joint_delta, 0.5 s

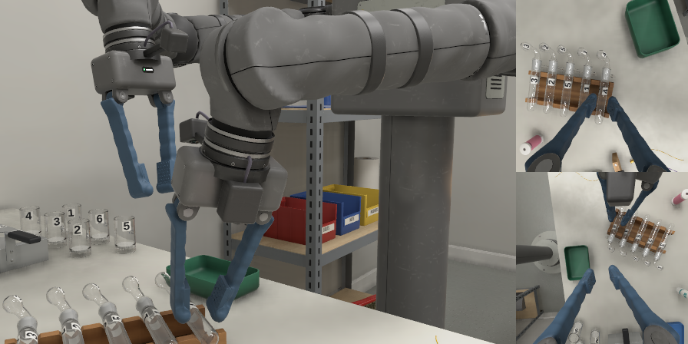R joints 83 17 -78 64 -125 106 -84, 651 -54 161, -1 21 -98, 99 11 2, 28. L joints 77 13 -83 42 -112 88 -116, 706 89 58, 3 -30 -95, -90 41 -15, 22. Camera 1039 463 267, -74 -65 -14, -66 75 -1

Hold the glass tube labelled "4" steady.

L486483501465503483486500
